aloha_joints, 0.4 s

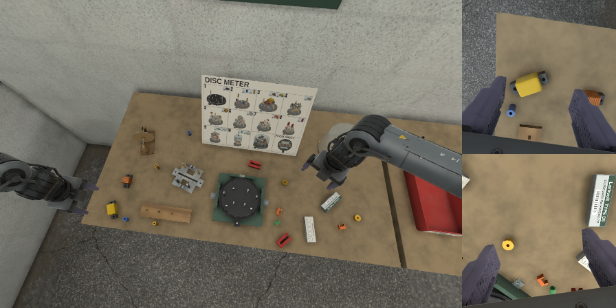R joints 84 44 -109 95 -68 -6 -6, 480 -270 138, 0 0 -100, -56 -83 0, 94. L joints 46 90 -78 107 -59 -10 12, 303 517 119, 0 1 -100, 100 -5 0, 73. Torso joints 547. Base. Head 7 66. Camera 219 7 837, 40 5 -91, 12 -99 0
[0.799, 1.564, -1.353, 1.876, -1.037, -0.173, 0.212, 0.77, 1.472, 0.775, -1.895, 1.650, -1.181, -0.100, -0.107, 1.00, 0.547, 0.000, 0.000, 0.000, 0.123, 1.152]

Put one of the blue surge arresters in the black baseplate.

[0.705, 1.484, -1.407, 2.044, -0.955, -0.361, 0.430, 0.36, 1.472, 0.775, -1.895, 1.650, -1.181, -0.100, -0.107, 1.00, 0.547, 0.000, 0.000, 0.000, 0.123, 1.152]
